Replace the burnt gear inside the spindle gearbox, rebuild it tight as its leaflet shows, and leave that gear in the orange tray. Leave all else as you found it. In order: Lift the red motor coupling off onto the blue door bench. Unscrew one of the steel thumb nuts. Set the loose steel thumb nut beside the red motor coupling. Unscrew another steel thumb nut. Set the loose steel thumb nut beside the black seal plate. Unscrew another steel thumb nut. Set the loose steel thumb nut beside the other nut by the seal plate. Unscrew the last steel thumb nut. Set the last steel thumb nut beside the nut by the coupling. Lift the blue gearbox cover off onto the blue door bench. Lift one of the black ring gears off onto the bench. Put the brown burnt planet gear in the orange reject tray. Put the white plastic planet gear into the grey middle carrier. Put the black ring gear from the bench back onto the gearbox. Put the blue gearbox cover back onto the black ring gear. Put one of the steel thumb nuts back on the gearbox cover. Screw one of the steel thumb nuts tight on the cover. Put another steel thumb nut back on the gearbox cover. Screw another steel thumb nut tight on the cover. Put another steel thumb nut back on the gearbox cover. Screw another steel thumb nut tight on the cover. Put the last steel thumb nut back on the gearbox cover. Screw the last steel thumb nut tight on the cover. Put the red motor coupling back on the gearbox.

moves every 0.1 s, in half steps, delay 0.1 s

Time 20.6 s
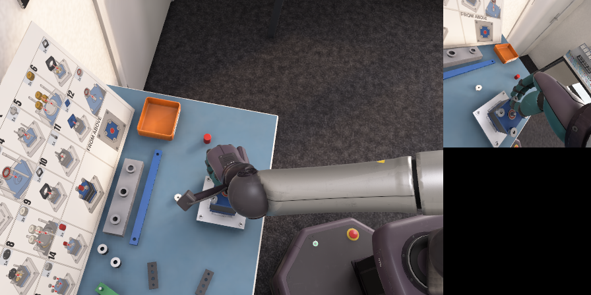C565 R505707330501600499463501593007t516535624i524557625m506557625r490541557l479541552e591611295

R504500501500398502500
R504500501500408502500m500496498r500501499e544494543
R504500503500414502500
R504500503499418504500
R502500502498420502500
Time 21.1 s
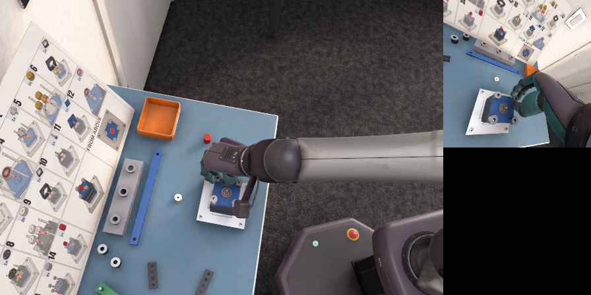C565 R505707330501600501410501545006t516536624i524557625m506558625r490542556l478542551e603608302

R502500502498416502500
R502500502496400501500e540560667
R502498502496384501500
R502496502495366503500
R502494502495356503500
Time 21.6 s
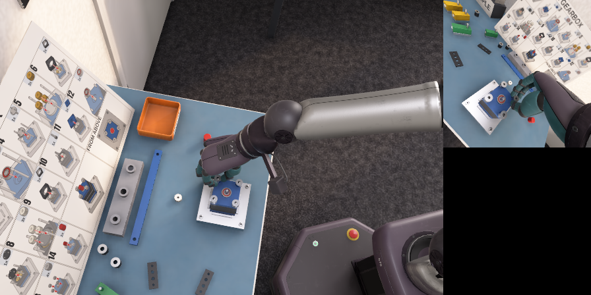C565 R505707330502600502403502477006t515535624i524556625m506557625r490542556l478542551e610615327

R502496502496348501500
R500496502496346501500
R500498502496344499500
R500498502496346499500e362614528
R500498500498344498500
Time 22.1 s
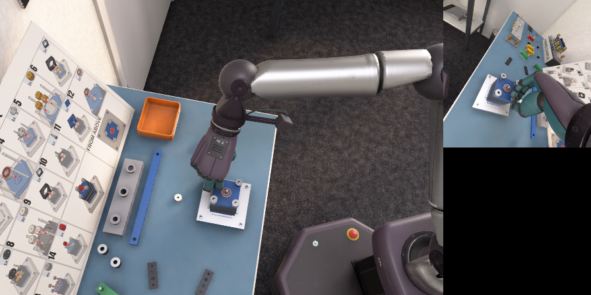C565 R505707330499600501474501404007t515535624i524557625m506557625r490542556l478542551e599643356

R502498500498348498500
R502498500499370496500
R502496500499400496500
R502498498499426496500e437490447
R502498498501438496500e452446423
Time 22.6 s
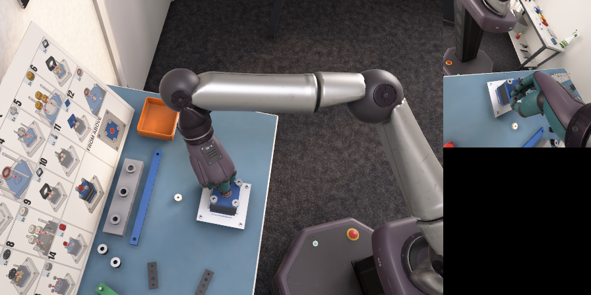C565 R505707330499600500561501421007t515536624i524557625m506557625r490542556l478542551e574656352

R502498498500442498500e454414395
R502498498500450498500e461418390
R504496499500464500500e474442415
R504496501500480500500t499504499i499498499m500498499
R504496501500490500500t500501500i500499500m500499500e492482468
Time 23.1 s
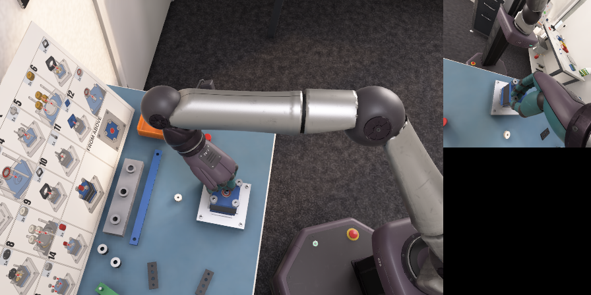C565 R505707330500600500585500447007t515535624i524557625m506557625r490542556l478542551e565643334

R502490500500502500500t500498500i500502500m500502500e496486479
R502478498502526500500t500497500i500504500m500503500
R502472498502560500500i500503500
R502476498502600500500
R502488500500630500500i500502500m500502500r500500503l500498502
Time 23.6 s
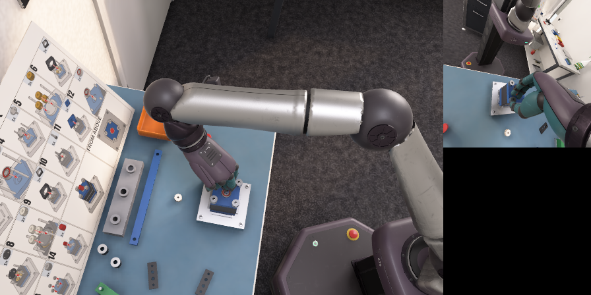C565 R505704330500600500575500434013t515532624i524560625m506560625r490542556l478542551e566639330

R502494500498648502500i500502500m500502500r500499504l501498503
R502496498498654502500r500497504l501498506
R502496498498658502500r500499505
R502498498498658502500
R502498500498658502500r500500504l500500502
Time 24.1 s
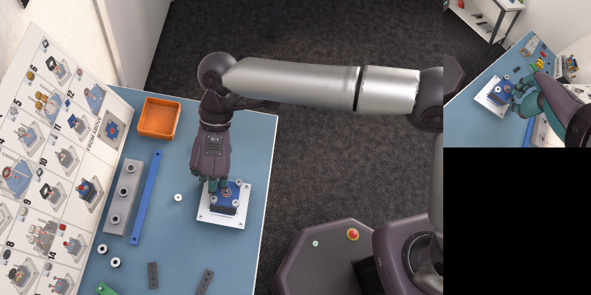C565 R505703330500600501482501402015t515532624i524562625m506562625r490540562l479539557e583627332

R504498501500658502500m501501500r500500502l500500502
R504498501500660502500r500500502
R506498501502650502500
R506498501502630502500r500500501
R504498501502608502500
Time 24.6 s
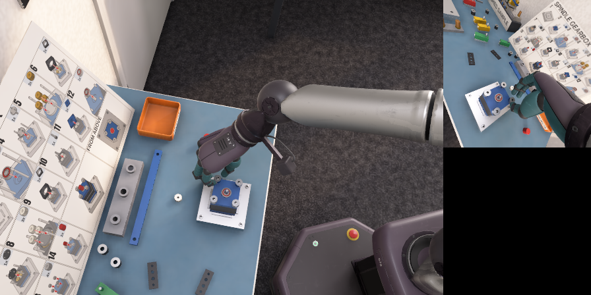C565 R505703330501600500404501471016t515532624i524562625m507563625r490541565l479539559e600611313

R502498500502594502500
R500498498502584502500
R500496498502580502500
R498496498502578502500
R498496498502576502500
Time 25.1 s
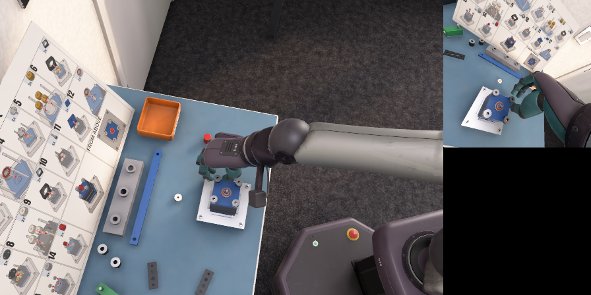C565 R505703330501600499406501535016t515532624i524562625m507563625r490540566l479539559e603607296

R500498500502580500500
R500498500502588500500
R500498502502596500500
R500496502504608499500
R500496502504626499500
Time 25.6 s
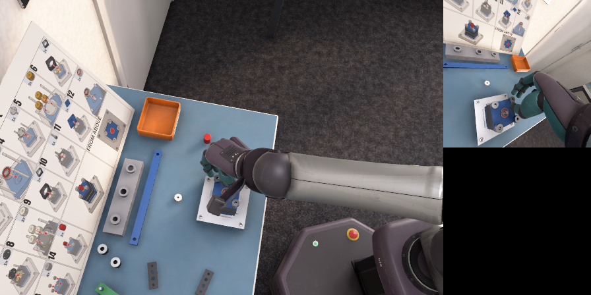C565 R505703330500600498443502582016t515532624i524562625m507563625r490540566l479539559e597608284

R500496500504642499500
R500498500502652498500
R500500498502656498500e369580472
R501500496500656498500
R503502496500656498500
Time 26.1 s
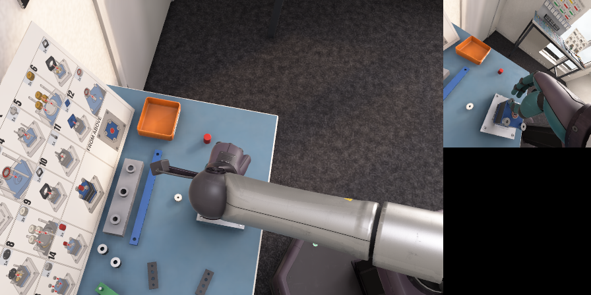C565 R505703331498600500540501591016t515532624i524562625m507563625r490540566l479539559e577618274

R502502498498656498500
R502508498496644497500
R502520498496620497500
R502526498496586497500
R502520498498550498500
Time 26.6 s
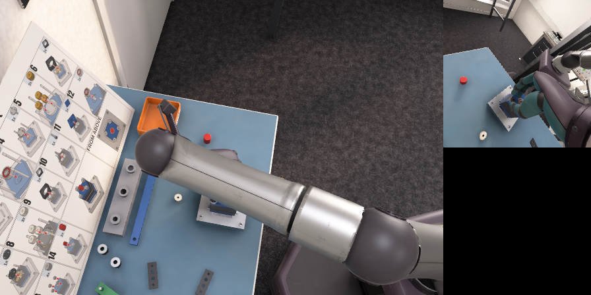C565 R505704330499600501599501515016t515532624i524562625m507563625r490540566l479539559e555635280

R502510500
hold
hold
hold
Rt500504500i500496500m500495500
R502500500498492500500i500495500
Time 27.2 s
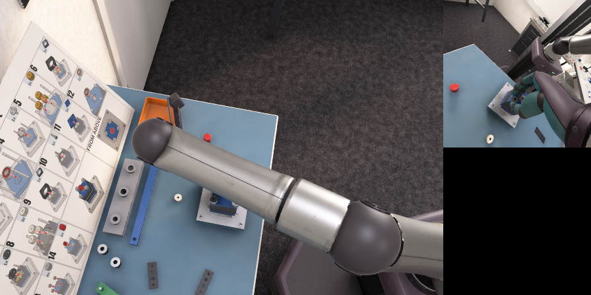C565 R505706330500600500600500500016t515532624i524562625m507563625r490540566l479539559e552639284

R502500498498450500500m500495500
R502500498500404500500t500498500i499495500m500495500
R503498496500368502500t500498500i500495500m499500500
R502498498500352500500i500496500
R502498500500344500500t500506499i499498499m500498499e609410465
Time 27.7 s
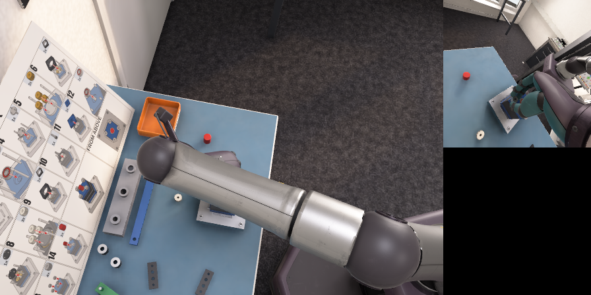C565 R505707330499600499592501540010t515532624i524557626m507557626r490540566l479539559e557634277

R502498498502342500500t501511498i498496498m500495498r500500497l500500498
R503498496502342500500t501511497l501500497
R503498496502344500500t500510497i499496498r500500497
R505500497502344500500t498509497r500500497l501501498
R505500497502348502500m500496499r500500497l500500498
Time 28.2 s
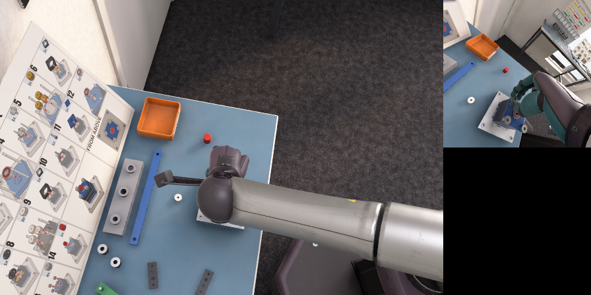C565 R505707330500600499506501600007t517534624i524556626m506556625r490540563l479539557e580616275

R504498499502366502500l500500498
R504498499502390502500r500500497l500500498
R504498499500408502500
R504498501500418502500t497506498i499494498m500495497r500501497l500501498
R506498501499422504500
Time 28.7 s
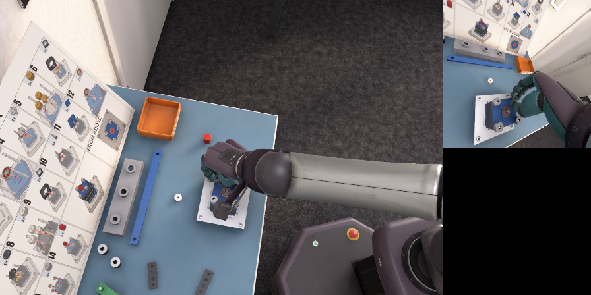C565 R505707330501600500425501566007t516535624i524557625m506557626r490540559l479540554e597608287

R504498501499424504500
R504498503500426502500r500501499l500501498
R504498503500424502500
R504498503498414502500
R502498500498402502500t499507498i499496499r499501499e506524605
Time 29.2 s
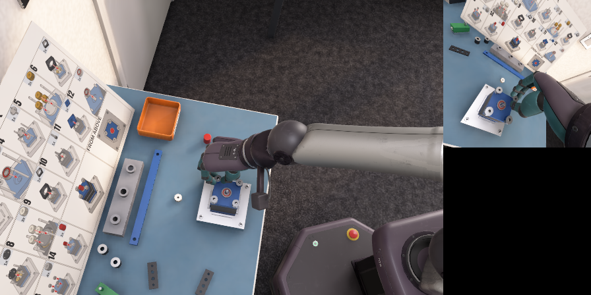C565 R505707330501600501402501518007t515535624i524556625m507557625r490542557l478541551e602608301

R502498500497388504500
R502496502495372503500
R502496502495358503500
R502496502496348501500
R502496502498346502500
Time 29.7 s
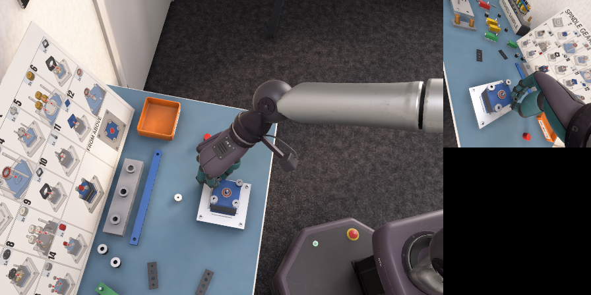C565 R505707330501600501419501442007t515534624i524556625m507557625r490542556l478542551e600615323

R502498502498344502500
R500498502498344500500
R500498502498344500500
R500498502500350498500
R500498502500364498500
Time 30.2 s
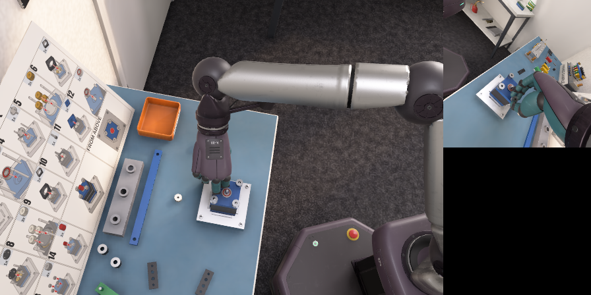C565 R505707330499600500516500401007t515534624i524556626m507557625r490542556l478542551e581634339

R500498500500378498500
R502498500500400498500e440518453
R502498500500434498500e460500453
R502496500500464498500t499504499i499497499m500496499
R502496500500484498500t500501500i500499500m500499500e485490471
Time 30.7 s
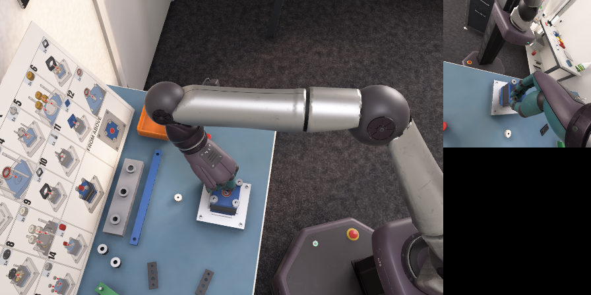C565 R505707330499600499583500444007t515535624i524556626m507557625r490542556l478542551e566642332

R502490500502500500500t500498500i500502500m500502500
R502480500502526500500t500496500i500504500m500504500
R502472500502560500500
R502478500500598500500t500499500
R502488498500628500500i500503500m500502500r500500503l500499503
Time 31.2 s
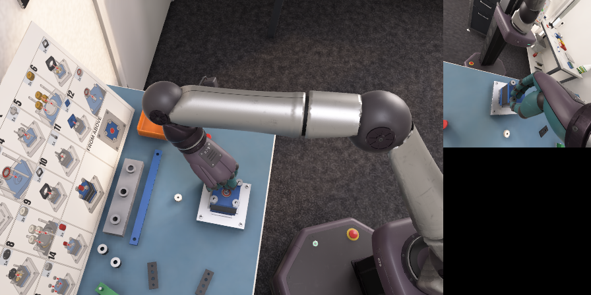C565 R505704330500600500579500439014t515531624i524560626m507561625r490542556l478542551e566639330

R502494498498648500500r500499504
R502496498498656500500r501497504l501498506
R502496498498658502500r500499505l501499503
R502498498498658502500t500499500
R502498498500658502500r500500504l500500502
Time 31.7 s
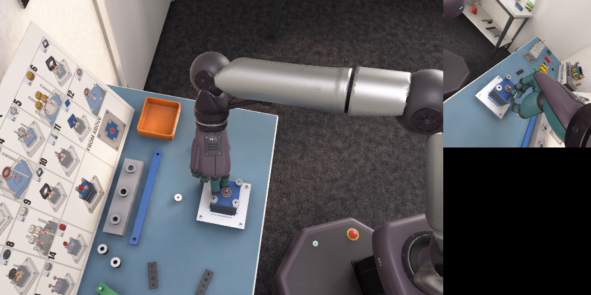C565 R505703330501600500493501400016t515532624i524563626m507563625r490540561l479540556e583627331

R504498501500658502500r500500502
R504498501500660500500r500500502
R506498501500650502500r500500502l500500502
R504498501502630502500
R504498501502608502500
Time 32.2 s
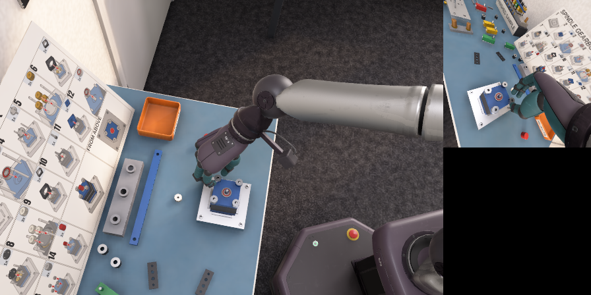C565 R505703330502600499407501462017t515531624i524563626m507563625r490540565l478539558e600611312

R502498500502592502500l501500501
R502498498502584502500
R500496498502580502500
R500496498502578500500
R500496498502576500500
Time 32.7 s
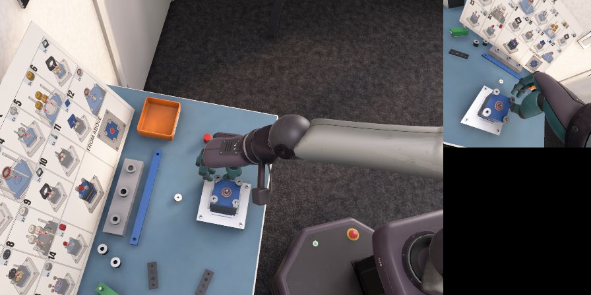C565 R505703330501600499405501530017t515531624i524563626m507563625r490540566l479539560e603607296

R500498500502580500500
R500498502504588501500
R500498502504596501500
R500496502504608499500
R500496502502626498500
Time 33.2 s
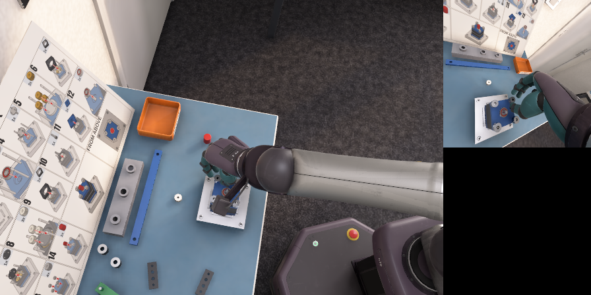C565 R505703330500600498437502578017t515531624i524563626m507563625r490540566l479539560e597608284

R500496502502642498500
R500498500502652498500
R502498498503656496500
R503500496501658496500
R503500496501658496500
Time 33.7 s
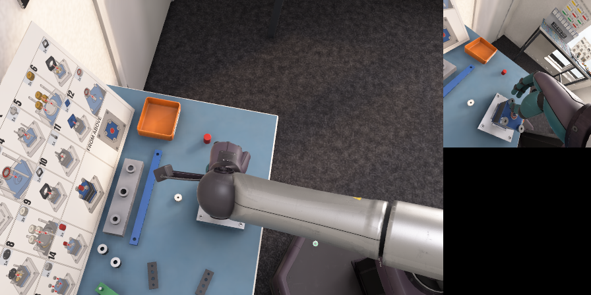C565 R505702331499600499530501595017t515531624i524563626m507563625r490540566l479539560e576618273

R501502496498656498500
R503508496498644498500
R502520498496618497500
R502526498496584497500
R502520500496548497500
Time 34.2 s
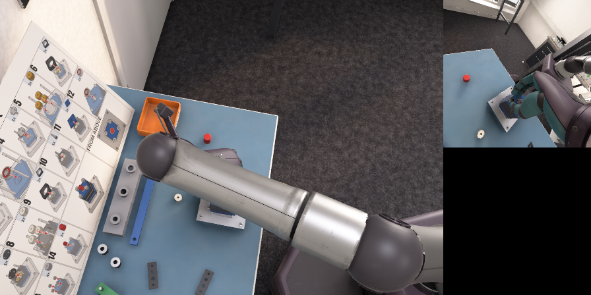C565 R505704330499600501598501522017t515531624i524563626m507563625r490540566l479539560e555636279

hold
hold
R502500498500502500500
hold
hold
Rt500504501i500494500m500495500
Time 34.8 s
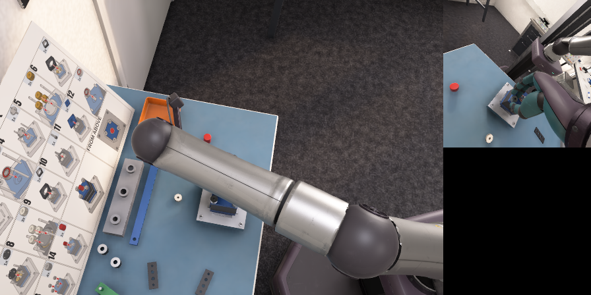C565 R505706330500600500600500501017t515531624i524563626m507563625r490540566l479539560e551640283

hold
Rt500505500i500493500m500494500
Rt500507499i499498499m500494499
Rt501505499i499496499m499498499
R502500500t501510497i498495498m499496498r500500497l500500498
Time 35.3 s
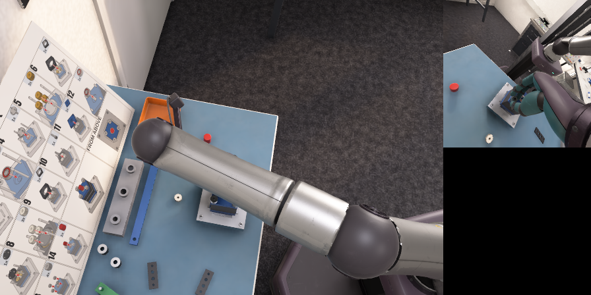C565 R505706330500600500600500501009t514534625i524558626m507558626r490540566l479539560e551640282

R502500500500494500500t501509497
R502500500500456500500i499495498r500500497l501500497
R504500501500410502500r500500497l501500497e542456455
R504500499500372502500r500500497
R504498499500352500500t501509497m500496498r500500497l500500498
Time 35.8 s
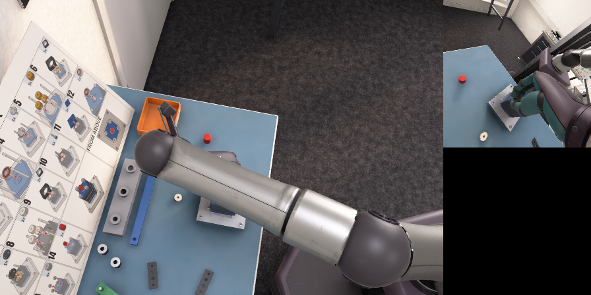C565 R505706330499600499596501529007t515535625i524557625m506557625r490540562l479540556e554637279

R504498499502346498500t500509497m500497498r500500497l500500498
R502498498502344498500l500500498
R504498501502344500500m500498499r500501497l500501498
R504498501502344500500
R504500501502346502500
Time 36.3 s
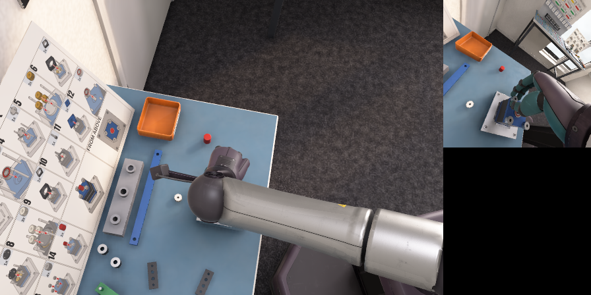C565 R505706330500600499519501598007t516535624i524557625m506557625r490540558l479540553e575620272

R504500499502350502500t498509497r499501499l500501498
R504498499502368502500
R504498499502390502500
R504500501500408502500i499495499r500501499
R504500501500418502500
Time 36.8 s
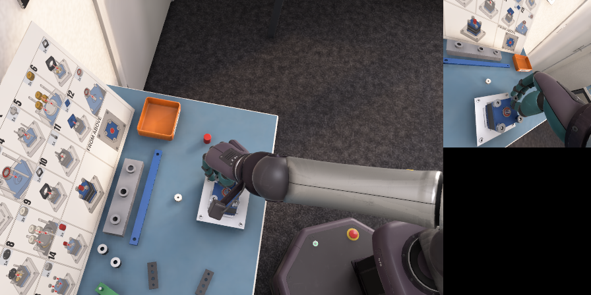C565 R505706330501600500431501572007t515536624i524558626m506558625r490542557l478541551e595609283

R504498503500422502500
R502498502500426502500
R502498502500426502500
R502498502498426502500
R502500502498418502500
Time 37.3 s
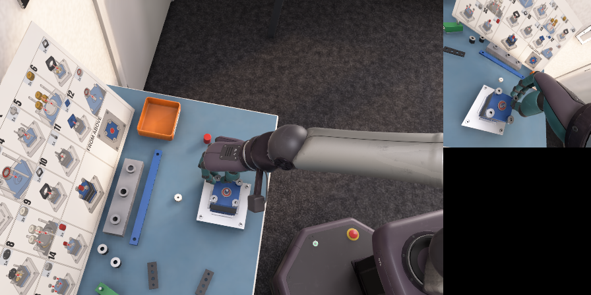C565 R505706330501600501403501525006t515536624i524557626m506558625r490542556l478541551e601607297

R502498502498404502500e504522601
R502498502497392504500
R500498502495374503500
R500498500496360501500
R500498500496350501500
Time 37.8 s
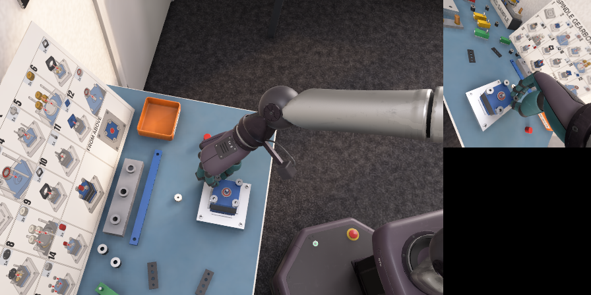C565 R505706330501600501411501454007t514536624i524557626m506558625r490542556l478541551e601612316

R500498500498346502500
R502498502498346502500
R502498502498344500500
R502500500498344498500
R502500500500344498500
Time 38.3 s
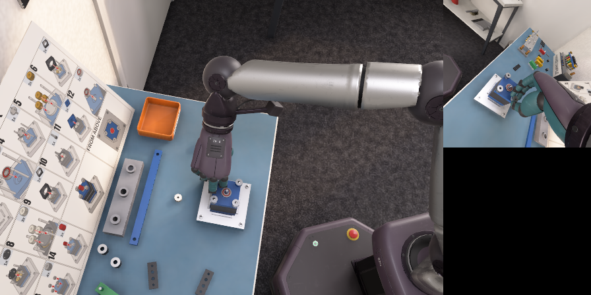C565 R505706330499600500500500400007t514535624i524556626m506557625r490542556l478541551e586629336

R502500500500346498500
R502498498500354498500e409546457
R502498498501394496500
R502498498503438496500t500506499r500501500e461504460
R502498498503472496500t500502500i500499500m500499500
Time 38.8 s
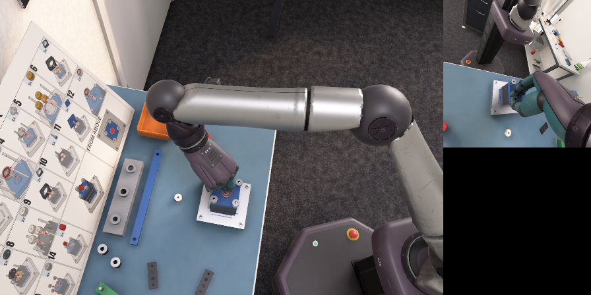C565 R505706330499600499582500443007t514535624i524556626m506557625r490542556l478541551e567641333

R502494498502490498500t500499500i500501500m500501500r500499500e489490473
R502484500500518498500t500497500i500503500m500504500r500499500
R502474500500548500500t500496500i500504500m500505500
R504474501500588500500
R504484501500622500500t500500499i500505500r500500501l500499501
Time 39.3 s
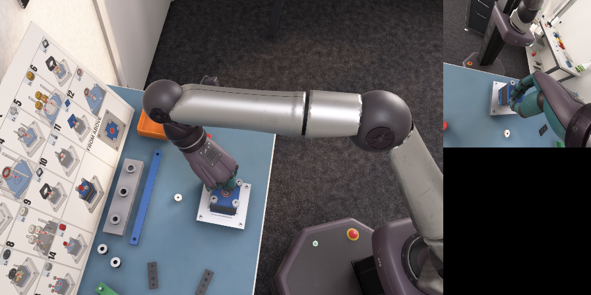C565 R505704330500600500577500437014t514531625i524560626m506561625r490542556l478541551e565640329

R504492499500644500500t500501500i500503500r500498503l501498503
R502496498500654500500r500499506l500498505
R502496498498658500500t501500500
R502498500498658500500r500500503l500500502
R502498500498658502500r500500502l500501503
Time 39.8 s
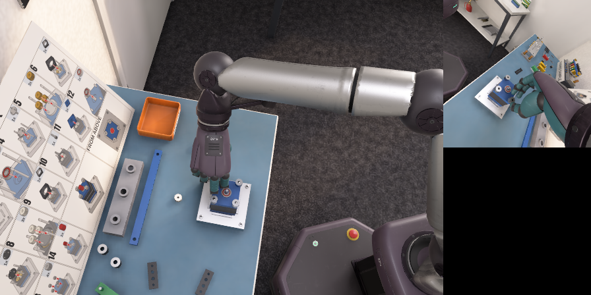C565 R505703330500600500488500401016t515532624i524563626m506563625r490541562l478539556e582628331

R502498500500658502500r500500502
R504498501500660502500r500500502
R506498501502656500500r500500502l501500501
R506498501502636502500r500500502
R504498501502614502500
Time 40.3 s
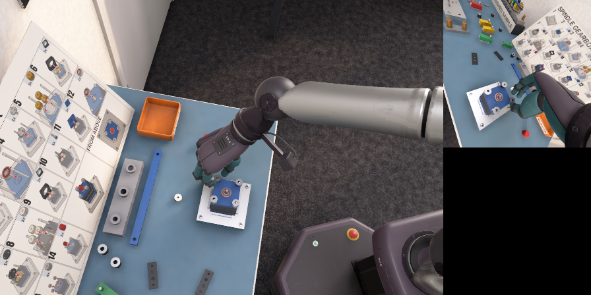C565 R505703330502600500406501466016t515531624i524563626m506563625r490540565l478540558e599612313

R502498500502596502500l500499501
R502498500502586502500
R500496500502582502500
R500496498502578502500
R500496498502578500500
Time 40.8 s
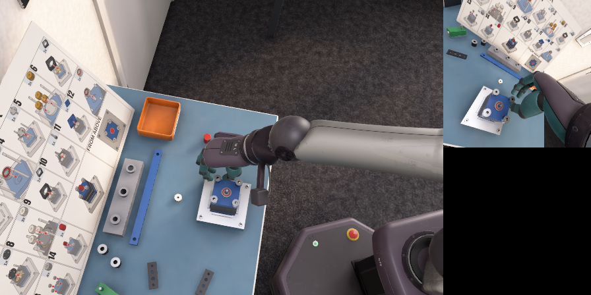C565 R505703330501600499405501532016t515531624i524563626m506563625r490540566l478539559e603607297

R500498500502578500500
R500498502502586500500
R500496502504594501500
R500496502504604499500
R500496502504620499500
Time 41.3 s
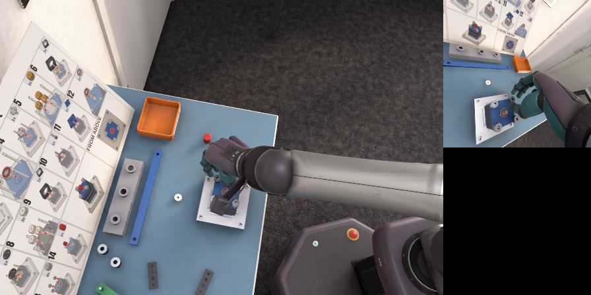C565 R505703330500600498440502580016t515531624i524563626m506563625r490540566l478539559e598608285

R500496502502638498500
R500498500502650498500
R500498498502654498500
R500500498503656496500
R502500498501656496500
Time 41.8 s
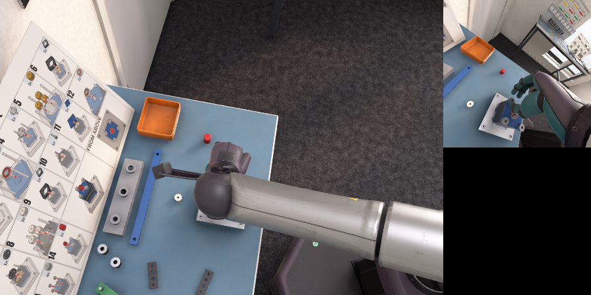C565 R505702330499600499534501594016t515531624i524563626m506563625r490540566l478539559e578617274

R502500498498656498500
R502504498498650498500
R502516498498628498500
R502526498496598497500
R502522498496560497500
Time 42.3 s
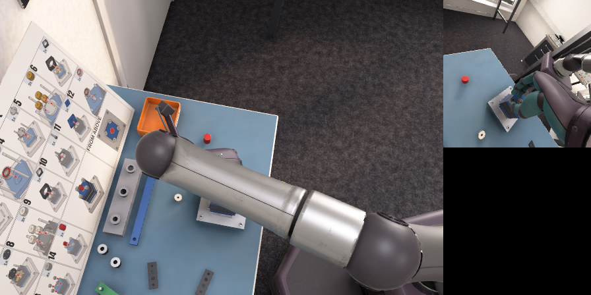C565 R505704330499600501598501519016t515531624i524563626m506563625r490540566l478539559e555635278

hold
hold
hold
R502500500500500500500
Ri499497499m500499500
Rt500504500i499493499m501495500
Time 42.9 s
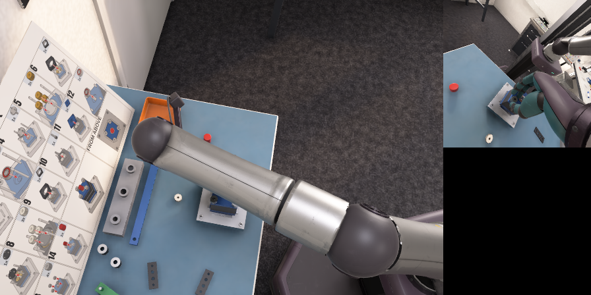C565 R505706330500600500600500500016t515531624i524563626m506563625r490540566l478539559e551640283

hold
R502500500500470500500t500504500m500495500e513486488
R504500501500422500500t500499500i500501500m500495500
R502500498500380502500t500503499i500499500m500498499
R502498498500356500500t501508498i500497499m500497498r500500498l501500498
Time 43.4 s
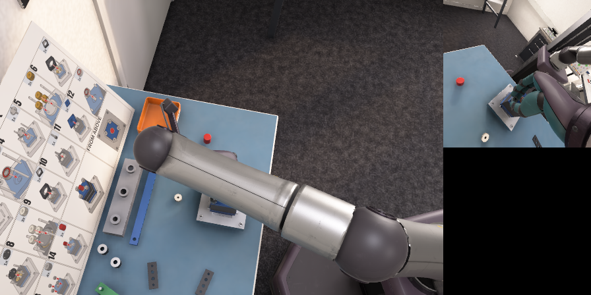C565 R505706330500600499597500524010t515532625i523558625m506557626r490540566l478539559e553638281

R502498500502348500500t501510497i499496499r500500497
R502498500502344500500i499496499m500497499l501501497
R504498501502344500500r500500497
R504498499502344500500t500509498r500500497l501500497
R504498499502344500500l500500498
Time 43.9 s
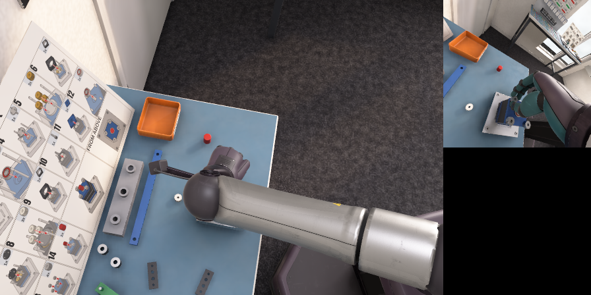C565 R505706330500600499526501597008t516534624i523557625m507556625r490540562l479540556e573621272

R504498499502344502500r500500497l500500498
R504498499502358502500l500500498
R504498499502382502500
R504500501502404502500t498507497i499495498r500501497l500501498
R504500501500416502500
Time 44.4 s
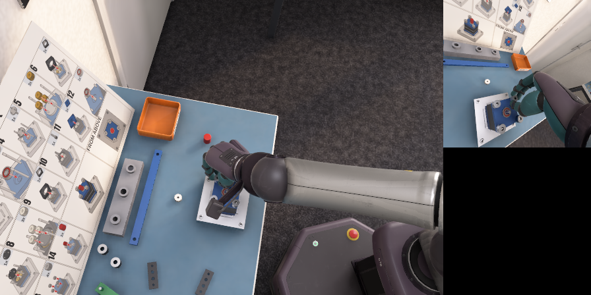C565 R505706330501600500433501574007t516536624i524558626m507557626r490540559l479540553e595609283

R504500501500422502500
R504498503500424502500
R504498503500424502500t500506499m499495498r499501499l500501499
R504498503498424502500
R504498501498418502500
